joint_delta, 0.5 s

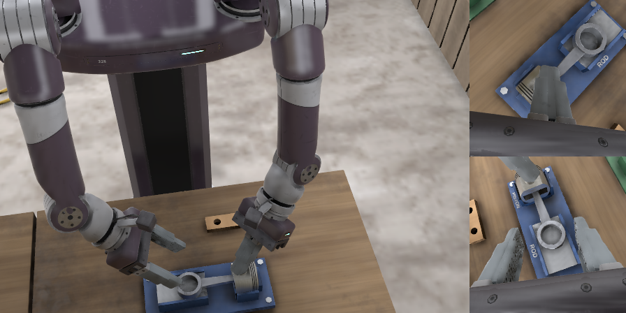R joints -4 37 65 54 80 42 35, 473 -13 126, 14 67 -73, 98 -20 0, 60. L joints 4 41 58 71 109 33 16, 477 104 90, 36 -49 -79, -81 -59 -1, 0. Torso joints 860. Base. Camera 1012 3 1052, -63 11 -77, 17 99 0

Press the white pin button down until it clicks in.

R500493503504501500499500 L509448501549481492512500 T499 B500500500
